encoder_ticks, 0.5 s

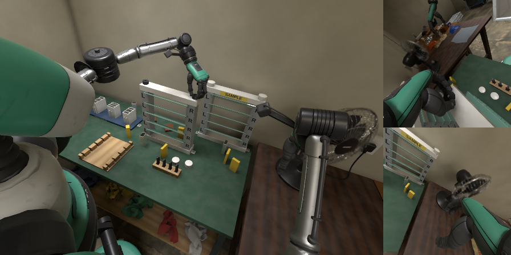R joints 75 31 -34 91 50 -97 18, 599 -174 361, 1 -3 -100, 96 27 1, 66, tips 15 6 125, 23 87 126, 6 87 126, -10 40 66, -21 39 60. L joints 111 40 -96 44 132 -87 -71, 614 280 340, 1 -1 -100, -21 98 -2, 20, tips 18 -29 124, 24 -62 125, 6 -65 125, -10 -43 56, -22 -42 51. Torso joints 253. Base. Camera 159 -281 721, 50 61 -62, 82 -57 10
2899,2405,1656,3087,2611,941,2255,66,15,6,125,23,87,126,6,87,126,-10,40,66,-21,39,60,3308,2499,950,2554,3546,1057,1240,20,18,-29,124,24,-62,125,6,-65,125,-10,-43,56,-22,-42,51,253,0,0,2048

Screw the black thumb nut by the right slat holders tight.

2890,2407,1654,3089,2610,947,2255,65,15,7,125,24,87,126,6,87,126,-10,40,65,-21,39,60,3358,2627,895,2804,3444,1273,1592,24,18,-26,125,24,-65,125,6,-66,125,-10,-43,56,-21,-42,51,258,0,0,2048
